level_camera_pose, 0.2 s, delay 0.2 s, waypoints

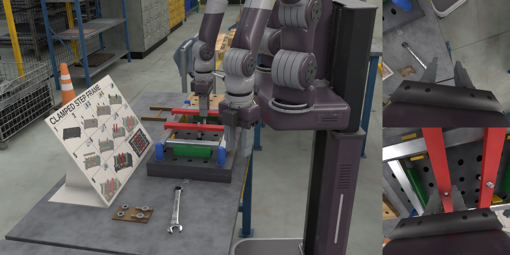R 30 544 1374, 0 100 0, -22 0 -98, 28. L 105 470 924, 0 100 1, 73 0 -68, 41. Base. Camera 643, -1 40 91, 100 3 0
R508636594500600500478500402028 L526618481500600501573500432041 B500500500

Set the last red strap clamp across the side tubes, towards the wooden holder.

R508638594500600500477500403018 L526617481500600501573500432041
